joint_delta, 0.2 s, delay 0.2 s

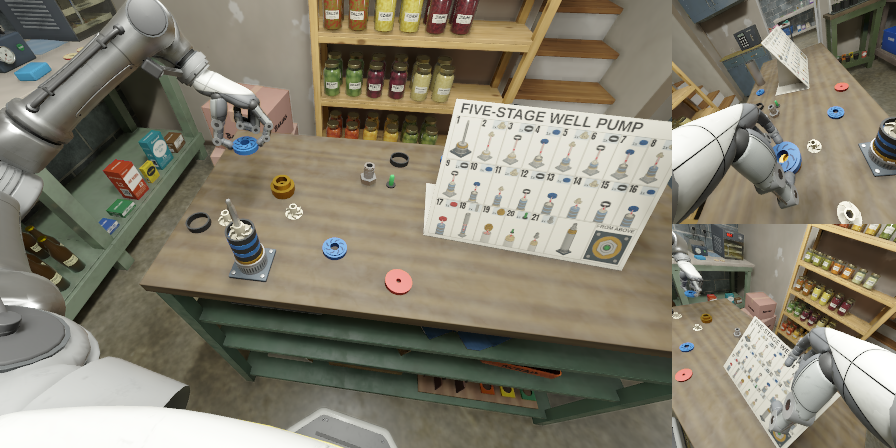R joints 109 96 -85 108 128 -63 10, 564 -337 353, -15 25 -96, 86 50 0, 38, tips 13 14 127, 17 88 129, 7 47 80, -11 43 71. L joints 41 70 -17 103 110 -86 -19, 571 352 156, -22 -10 -97, -47 88 1, 30, tips 14 -19 123, 16 -81 124, 7 -49 68, -11 -47 60. Torso joints 677. Base. Camera 129 22 512, 62 18 -76, 28 -96 0

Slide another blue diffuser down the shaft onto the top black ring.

R500500500500499500500501t500500500m500500500r500500499 L500535548610631429477485t501490498i501511497m500501501r500500500
